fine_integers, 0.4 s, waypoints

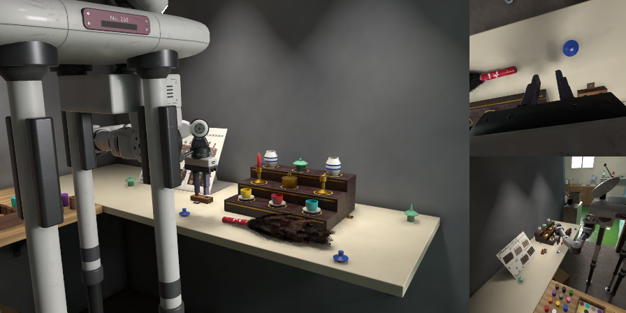R 544 124 99, 0 0 -100, -4 100 0, 31. Base. Camera -444 -776 485, 78 59 -20, 60 -80 -2
54424,12404,9914,-563,31385,-54,3096,0,0,0

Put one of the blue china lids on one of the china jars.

51726,18956,7039,-553,31443,34,3096,4,-3,1
